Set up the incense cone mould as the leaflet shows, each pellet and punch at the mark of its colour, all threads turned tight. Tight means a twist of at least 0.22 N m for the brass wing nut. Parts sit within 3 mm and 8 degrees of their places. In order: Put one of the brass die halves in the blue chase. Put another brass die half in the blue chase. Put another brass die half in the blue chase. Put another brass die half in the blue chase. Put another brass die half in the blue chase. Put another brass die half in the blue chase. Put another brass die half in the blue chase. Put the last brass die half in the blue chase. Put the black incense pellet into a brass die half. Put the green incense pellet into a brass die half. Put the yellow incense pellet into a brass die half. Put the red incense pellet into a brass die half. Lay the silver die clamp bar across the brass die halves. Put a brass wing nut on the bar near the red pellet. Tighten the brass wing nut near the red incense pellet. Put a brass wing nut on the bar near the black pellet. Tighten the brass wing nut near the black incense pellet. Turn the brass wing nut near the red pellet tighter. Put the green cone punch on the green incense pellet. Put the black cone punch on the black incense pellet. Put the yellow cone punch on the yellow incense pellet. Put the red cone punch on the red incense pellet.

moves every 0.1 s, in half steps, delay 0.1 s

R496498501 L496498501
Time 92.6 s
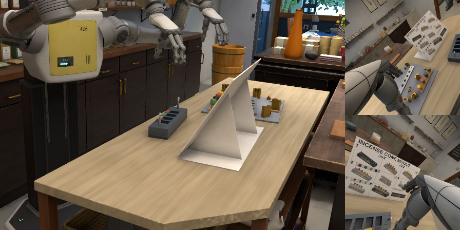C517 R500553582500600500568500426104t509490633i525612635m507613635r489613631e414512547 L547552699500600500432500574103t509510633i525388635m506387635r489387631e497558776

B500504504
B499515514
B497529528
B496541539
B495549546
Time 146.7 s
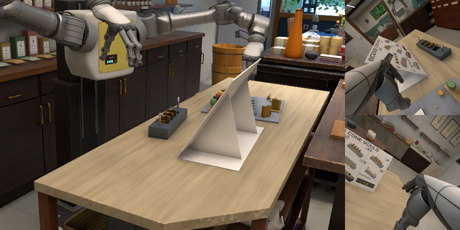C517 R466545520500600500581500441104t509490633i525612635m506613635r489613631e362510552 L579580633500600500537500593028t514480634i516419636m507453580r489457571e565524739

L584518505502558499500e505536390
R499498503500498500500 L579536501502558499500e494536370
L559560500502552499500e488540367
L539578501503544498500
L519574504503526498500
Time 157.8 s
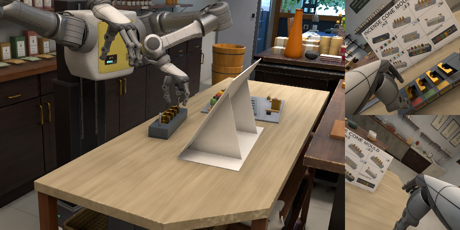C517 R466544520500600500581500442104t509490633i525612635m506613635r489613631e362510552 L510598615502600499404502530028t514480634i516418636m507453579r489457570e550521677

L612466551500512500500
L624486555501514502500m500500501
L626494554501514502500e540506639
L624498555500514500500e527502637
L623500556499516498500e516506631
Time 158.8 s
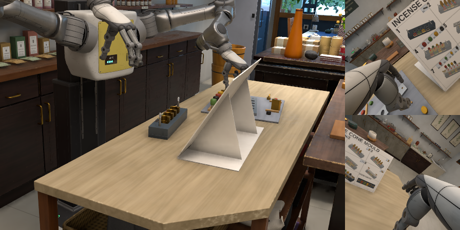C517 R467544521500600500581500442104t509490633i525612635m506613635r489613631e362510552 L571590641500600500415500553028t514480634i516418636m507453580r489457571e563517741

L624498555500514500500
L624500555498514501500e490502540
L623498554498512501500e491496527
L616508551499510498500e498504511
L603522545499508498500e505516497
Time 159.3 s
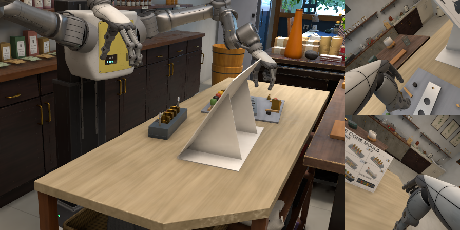C517 R467544521500600500581500442104t509490633i525612635m506613635r489613631e362510552 L603590655499600500423499564028t514480634i516418636m507453580r489457571e560517755

L570536531e507522493
L531546515499502498500e510526489
L505536504
hold
hold
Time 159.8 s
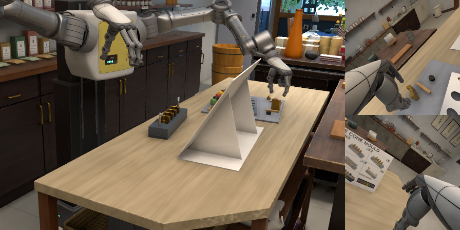C517 R467544521500600500581500442104t509490633i525612635m506613635r489613631e362510552 L619599662500600500426500568028t514480634i516418636m507453580r489457571e561522755

hold
hold
hold
L500498500
L499498498
hold
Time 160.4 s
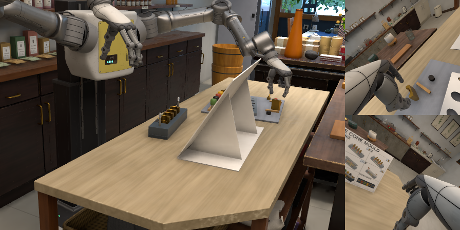C517 R467544521500600500581500442104t509490633i525612635m506613635r489613631e362510552 L619599661500600500426500567028t514480634i516418636m507453580r489457571e561522755

hold
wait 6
L497508499
L496516498
L496526498
L497530499
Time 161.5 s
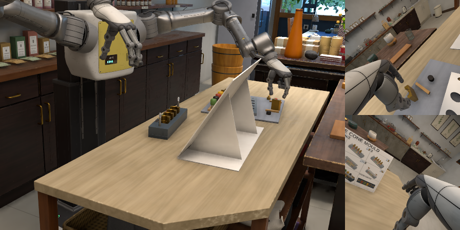C517 R467544521500600500581500442104t509490633i525612635m506613635r489613631e362510552 L619601661500600500426500567028t514480634i516418636m507453580r489457571e562523754

L497528499
L498520501
hold
hold
hold
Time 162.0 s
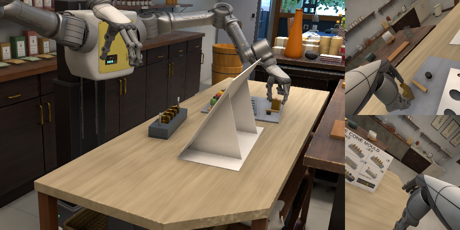C517 R467544521500600500581500442104t509490633i525612635m506613635r489613631e362510552 L619607660500600500426500567028t514480634i516418636m507453580r489457571e562527754

hold
Lt500498500i500502500
Lt501495500i500506500
hold
Lt501496500i500506500
Lt501496500i500506500
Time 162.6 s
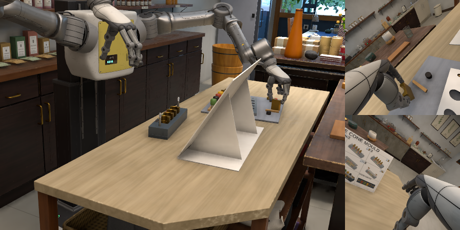C517 R467544521500600500581500442104t509490633i525612635m506613635r489613631e362510552 L618607660500600500426500567021t514476634i517423636m507453580r489457571e562526754

hold
Li500505499
Lt500490498i501511497m500500497r500500498
Lt501483496i502518495r500500497
Lt501481495i502518494m500500496r500500497
L497496502t502480495i503520494m500500497r500500497
L497476502t501481495m500500497r500500497
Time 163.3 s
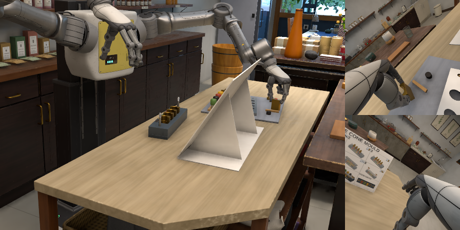C517 R467544521500600500581500442104t509490633i525612635m506613635r489613631e362510552 L618607660500600500426500567017t515474634i516427635m507453577r489457568e562526754

L494452502t501481495m500500497r500500497
L477426501500498500500t501480495m500500497r500499497
L452418500500496500500t501480495m500500497r500499497e485454514
L416436495500492500500t501481495m500500497r500499497
L387468488501490502500t501480495m500500497r500499497
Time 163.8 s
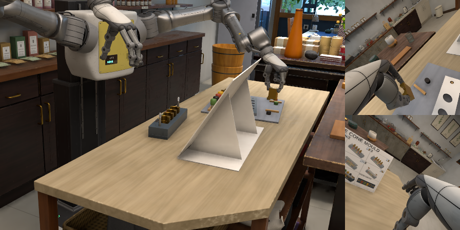C517 R467544521500600500581500442104t509490633i525612635m506613635r489613631e362510552 L612592660500600499425501566017t515474634i517427635m507453572r489456563e560520757

L376490478501490502500t501480495m500499497
L377496468501490502500t501480495r500499499
L379500457501490502500t501480495r500498499
L381500449501490502500t501480495m500499499e518498436
L385498437501490502500t501480495e521494415
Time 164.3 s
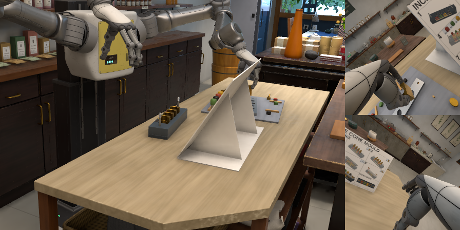C517 R467544521500600500581500442104t509490633i525612635m506613635r489613631e362510552 L581590652500600500419500558018t515474634i517427635m507452568r489453560e560518756

L389498429501488502500t501480495e522496398
L392498425501488502500t501480495e517500379
L394498426500488500500t501480495e509500370
L398498423500488500500t501480495e500494369
L398498421500488500500t501480495e489498359
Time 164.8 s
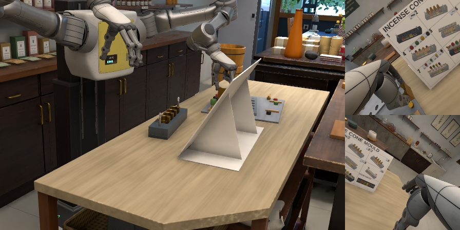C517 R467544520500600500581500442104t509490633i525612635m506613635r489613631e362510552 L553590633500600500413500549018t515474634i517427635m507451568r489453560e564517730

L400496420500488500500t501480495e478494359
L403496420500488500500t501480495e467496362
L404496419500488500500t501480495e457500364
L405496416500490500500t501480495e448504369
L408498414500490500500t501480495e438504376
